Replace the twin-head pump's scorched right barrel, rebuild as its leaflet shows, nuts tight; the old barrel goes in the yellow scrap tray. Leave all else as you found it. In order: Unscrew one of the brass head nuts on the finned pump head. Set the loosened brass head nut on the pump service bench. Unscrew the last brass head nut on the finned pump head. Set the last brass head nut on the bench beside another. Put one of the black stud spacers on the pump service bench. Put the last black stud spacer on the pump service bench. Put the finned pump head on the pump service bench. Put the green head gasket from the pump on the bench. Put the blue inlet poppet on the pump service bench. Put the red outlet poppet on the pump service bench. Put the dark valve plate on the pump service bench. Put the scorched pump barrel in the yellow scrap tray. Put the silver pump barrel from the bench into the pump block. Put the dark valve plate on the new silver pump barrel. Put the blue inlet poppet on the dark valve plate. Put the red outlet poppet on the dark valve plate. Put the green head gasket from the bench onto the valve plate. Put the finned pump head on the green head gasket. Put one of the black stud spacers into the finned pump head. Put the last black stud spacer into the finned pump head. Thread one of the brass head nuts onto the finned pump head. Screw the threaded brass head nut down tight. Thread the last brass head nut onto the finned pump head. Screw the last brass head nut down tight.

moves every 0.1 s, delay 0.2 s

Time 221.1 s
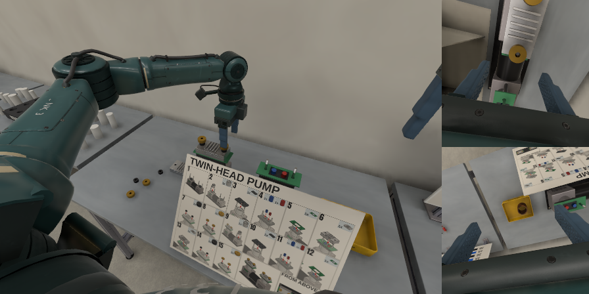C541 R578538289500600499412501548110e617496226 L509592368501600500542500591074e443535334 E529540

L448505524
L449511524500500501500e479502492
L453522522
L458531520
L467543515
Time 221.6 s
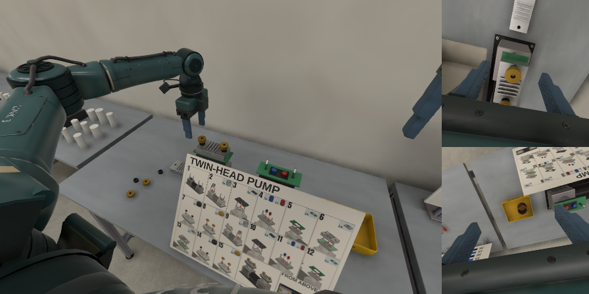C541 R578538289500600499412501548110e617495226 L482594380500600500542500591074e428537329 E529540

L477550511
L488555506
L494556502
L498558500e512519503
L499553500
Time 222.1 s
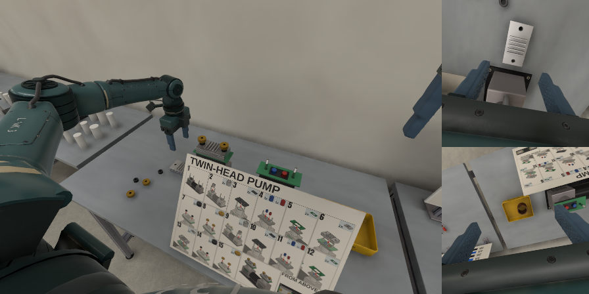C541 R578538289500600499412501548110e617495226 L467616388500600500542500591074e425545328 E529540

L500542500
L500528500
L501513500
hold
hold
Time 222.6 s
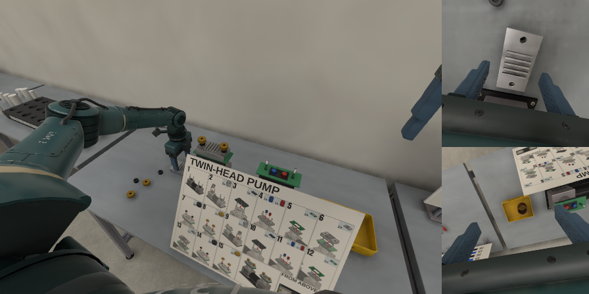C541 R578538289500600499412501548110e617496226 L466641388500600500542500591074e431556329 E529540

hold
L500505501
L500512502
L501517502
L501518501
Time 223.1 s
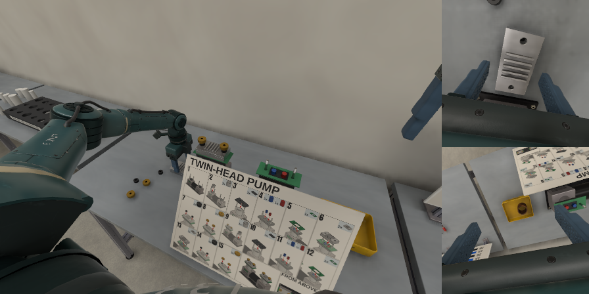C541 R578538289500600499412501548110e617496226 L466643388500600500542500591074e432557330 E529540

L500517500
L500514500
L499509500
L500503500
hold
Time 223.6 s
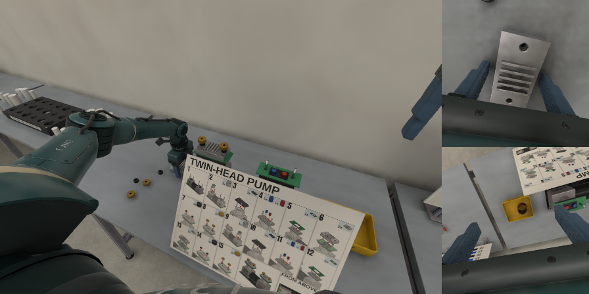C541 R578538289500600499412501548110e617496226 L466652389500600500542500591074e436562330 E529540

hold
L500500500500500500460
L500500500500500500460
L500500500500500500460
L500500500500500500460
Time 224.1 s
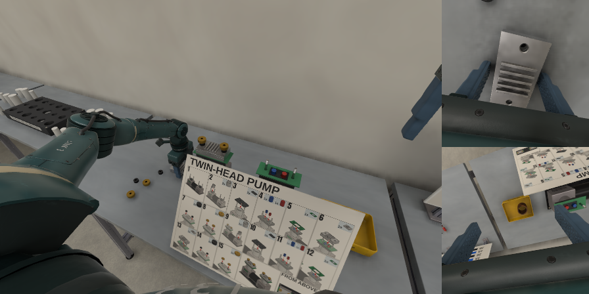C541 R578538289500600499412501548110e617496226 L466652389500600500542500591067e436562330 E529540

L500500500500500500490
L500500500500500500490
L500498500500500500490
L500491500
L500481501
L500464501
L500450500e482472500
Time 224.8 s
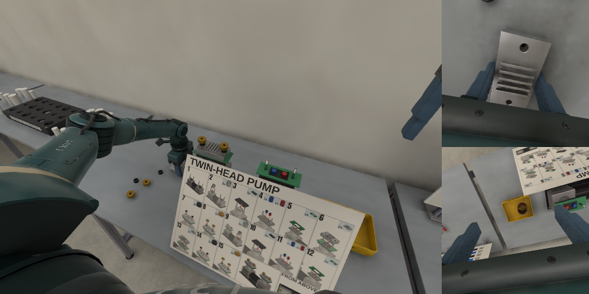C541 R578538289500600499412501548110e617496226 L466651388500600500542500591056e436562329 E529540

L500441500
L500440500
L500439501
L501440500
L504441499e493477498
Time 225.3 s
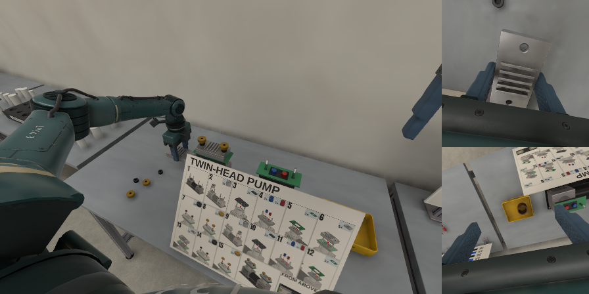C541 R578538289500600499412501548110e617496226 L466626388500600500542500591056e427549329 E529540

L509445496e498478499
L521457490
L533470485
L545484480
L551494476
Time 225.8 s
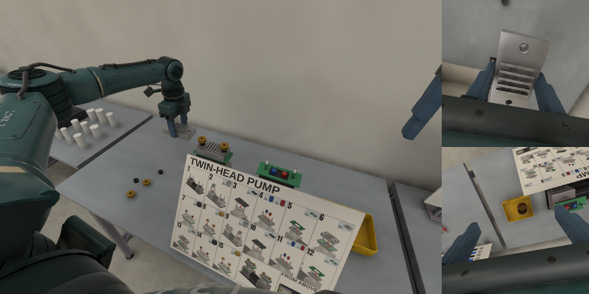C541 R578538289500600499412501548110e617496226 L470598386500600500542500591056e424539328 E529540

L554499474e524496509
L554499474e527495509
L553499474e530497509
L554499473e532500508
L554499474e536497507
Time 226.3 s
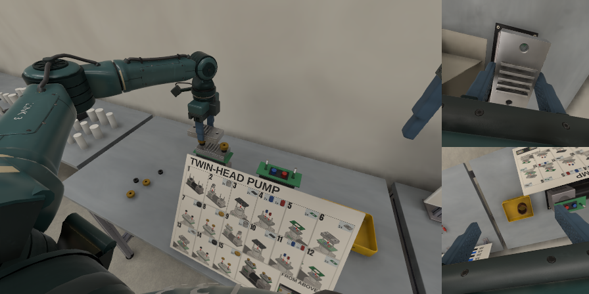C541 R578538289500600499412501548110e617496226 L499594373500600500542500591056e438536333 E529540

L554499474
L554499474
L553499474
L553499474e545499499
L552499475e545498496
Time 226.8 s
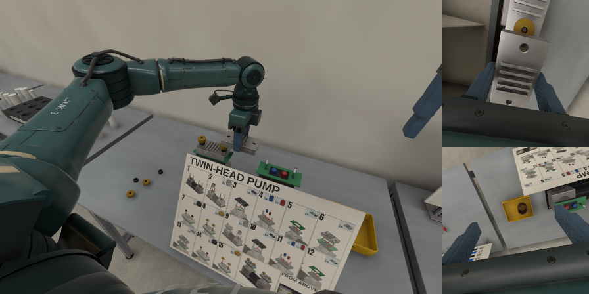C541 R578538289500600499412501548110e617495226 L524594361499600500542500591056e454535335 E529540

L546499478e540499494
L536501483e533502494
L521505490e520504496
L509509496e508504498
L501508499
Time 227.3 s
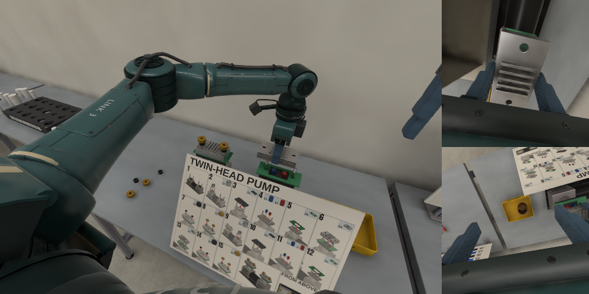C541 R578538289500600499412501548110e617496226 L550595349499600500542501591056e478537333 E529540

hold
hold
hold
L500504500
L500509500
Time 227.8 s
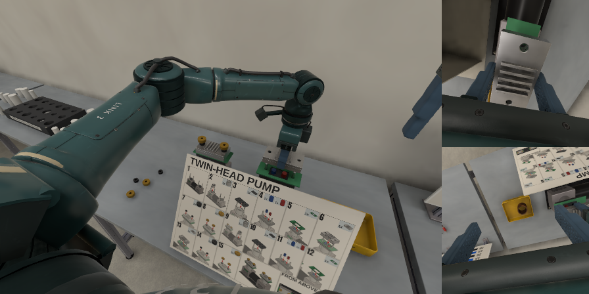C541 R578538289500600499412501548110e617496226 L551597348500600500542500591056e478537333 E529540

L500513500
L500515500
L500519499
L500521499
L500518500
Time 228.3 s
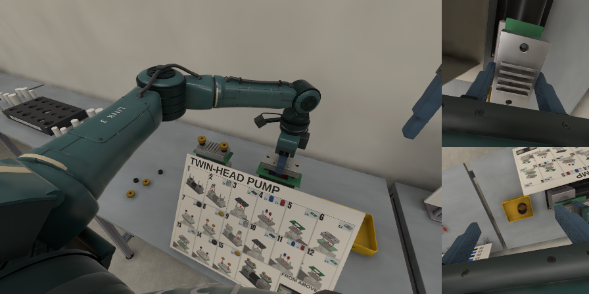C541 R578538289500600499412501548110e617496226 L551603348500600500542501591056e478540333 E529540

L500513500
hold
L500501499
hold
hold
L500502500500500500513
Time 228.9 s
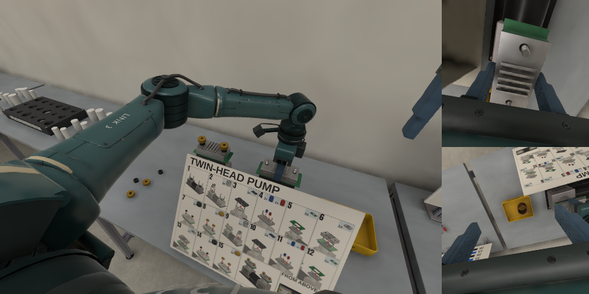C541 R578538289500600499412501548110e617496226 L551610348500600500542500591056e479544333 E529540

hold
L500501500
hold
L500495500
L500488500
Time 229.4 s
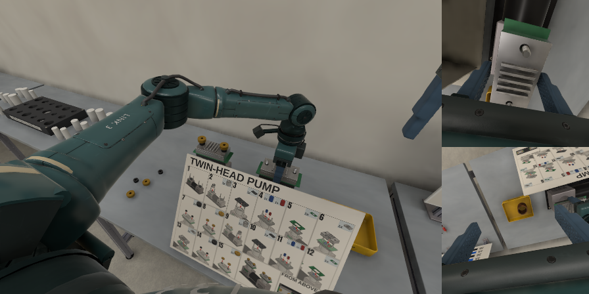C541 R578538289500600499412501548110e617496226 L551611348500600500542500591069e479545333 E529540

Re500500500 L500475500e497484501
L498462501e497479501
L491459503500500500469e489478502
L481469504
L468482506
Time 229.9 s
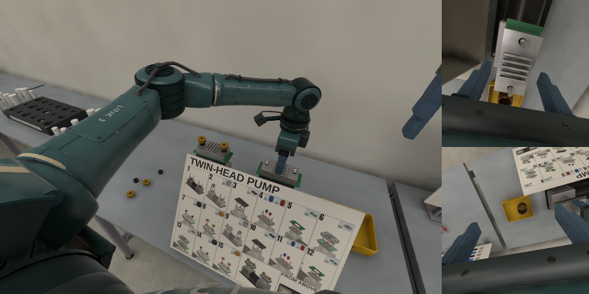C541 R578538289500600499412501548110e617496226 L550599348500600500542500591068e478539333 E529540

L455492509
L447497511
L444500511e447498500
L444500511e448497496
L445500511
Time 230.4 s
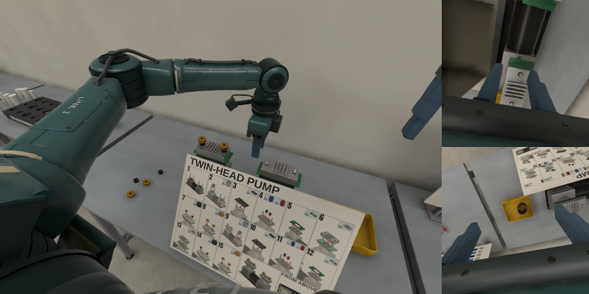C541 R578538289500600499412501548110e617496226 L529592352500600500542500591038e459535335 E529540

L444500511
L444500511
L445500511
L445500511e458500482
L445500511
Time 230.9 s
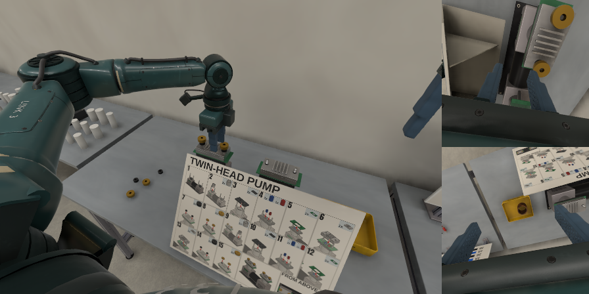C541 R578538289500600499412501548110e617495226 L500591358500600500543500591038e433535331 E529540

L444500511
L444500512
L444500511
L444500511
L444500511
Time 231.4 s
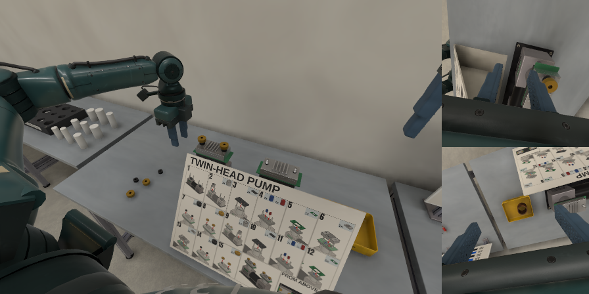C541 R578537289500600499412501548110e617495226 L471591364500600500543500590038e412537321 E529540

L444501512
L445503512
L446508511
L447515510
L452525509
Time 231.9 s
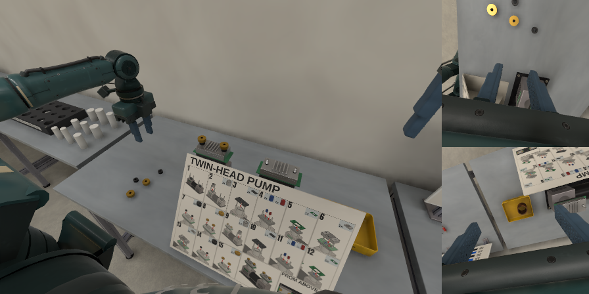C541 R578537289500600499412501548110e617495226 L442592370500600500543500590038e400539309 E529540

L460536508
L471545506
L480551503
L489554502e505504508
L495556500e509504513
